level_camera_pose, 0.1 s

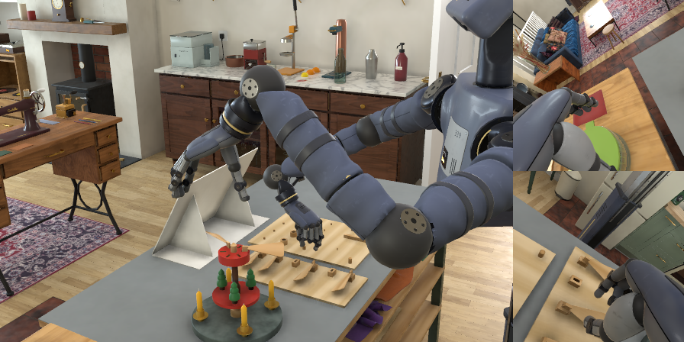R 129 829 1612, 0 100 -1, 80 -1 -60, 16, tips 15 25 124, 15 69 126, 6 43 74, -10 41 66, -21 39 59. L -89 409 1011, 0 100 0, 94 0 -35, 96, tips 15 12 123, 21 -106 124, 4 -106 125, -13 -107 122, -28 -104 102. Base. Camera 930, -1 35 94, 100 3 0
R532707653500600499580499440016t500500500i500500500m500500500r500500500l500500500 L478602503500600500594500465096t500500500i500500500m500500500r500500500l500500500 B500500500

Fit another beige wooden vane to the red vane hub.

R535713656500600500585500447016
